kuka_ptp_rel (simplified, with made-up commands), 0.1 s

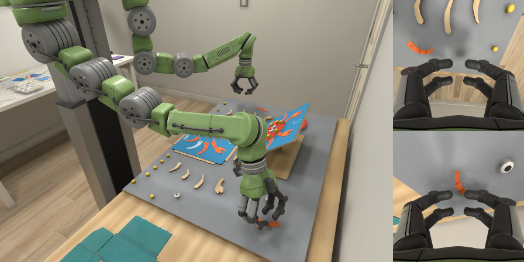R joints -5 53 1 41 142 92 94, 757 -179 37, 31 -15 -94, 44 90 0, 19, tips 18 -17 131, 18 18 131, -18 17 130, -18 -17 130. L joints 40 -6 72 45 123 144 88, 427 484 78, 0 0 -100, -100 -10 0, 19, tips 18 18 131, 18 -18 131, -18 -18 130, -18 17 130. Torso joints 691. Base. Camera 845 -610 580, -47 71 -53, 85 52 -6

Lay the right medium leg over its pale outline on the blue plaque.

R: PTP_REL {A1 -0.10, A2 0.67, A3 -0.68, A4 -1.04, A5 0.18, A6 -0.90, A7 0.87}
R: GRIP(18.6)
L: GRIP(19.3)
